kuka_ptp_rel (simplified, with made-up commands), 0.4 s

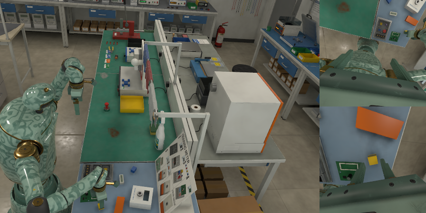R joints 105 73 -95 116 120 -103 58, 460 -353 852, 1 1 -100, 31 -95 0, 44. L joints 163 -1 -91 67 -87 139 -156, 345 -48 1254, 0 0 -100, 0 -100 0, 110. Torso joints 206. Base. Camera 554 -1221 2107, 15 80 -58, 99 -12 9

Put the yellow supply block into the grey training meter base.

R: PTP_REL {A1 -2.35, A2 -0.28, A3 -0.36, A4 -0.61, A5 -2.95, A6 2.74, A7 -0.92}
R: GRIP(38.6)
